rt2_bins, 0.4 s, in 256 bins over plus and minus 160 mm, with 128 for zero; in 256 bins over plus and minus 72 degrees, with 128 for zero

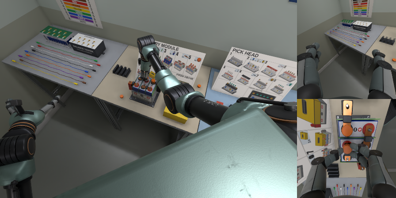R 622 -227 164, 0 0 -100, -74 67 0, 15, tips 0 -16 145, 12 17 146, -12 16 146. L 530 283 348, 93 4 -37, -5 -97 -25, 126, tips 0 75 145, 12 -74 147, -12 -74 147. Base. Camera 117 -26 800, 47 -20 -86, -39 -92 0

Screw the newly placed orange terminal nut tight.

0 127 128 128 128 128 41 254 128 130 127 128 127 128 128 127 127 128 128 128 128 128 128 0 128 128 128 128 128 128 128 128 128 128 128 128
